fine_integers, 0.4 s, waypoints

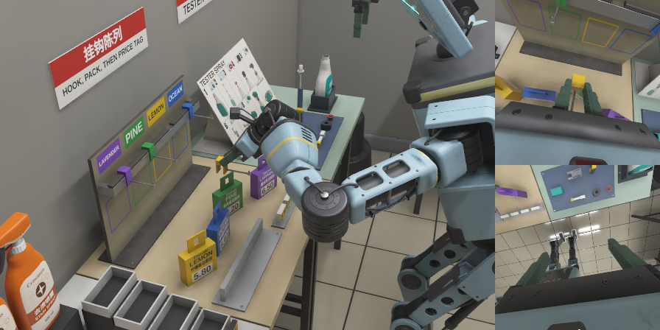R 357 -243 445, 0 0 -100, 0 -100 0, 110. L 606 233 219, 70 -1 -71, -1 -100 0, 23. Base. Camera 127 1355 997, 29 -78 -55, -94 -34 -2
35684,-24323,44527,31398,1,-5,11000,60606,23334,21879,29032,-80,11910,2262,0,0,0

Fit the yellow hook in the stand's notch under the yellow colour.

35690,-24337,44532,31408,1,-6,11000,72372,18958,30375,29011,-106,12015,0,1,8,1
